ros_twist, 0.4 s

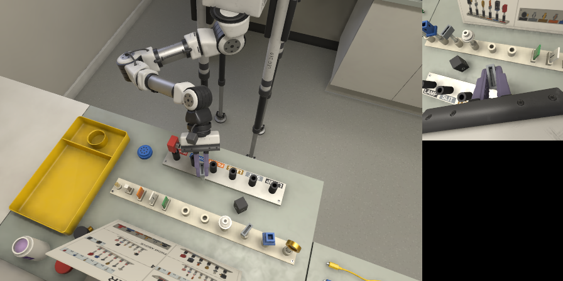R 729 88 131, 61 27 -74, 41 -91 0, 13. Base. Camera 1035 245 903, -47 -19 -86, -36 93 -1

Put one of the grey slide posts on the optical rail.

twist: {linear: {x: -0.103, y: 0.015, z: 0.019}, angular: {x: -0.02, y: 0.00, z: -0.68}}
gripper: {position: 0.000}
cmd_vel: {linear: {x: 0.000, y: 0.000}, angular: {z: 0.000}}
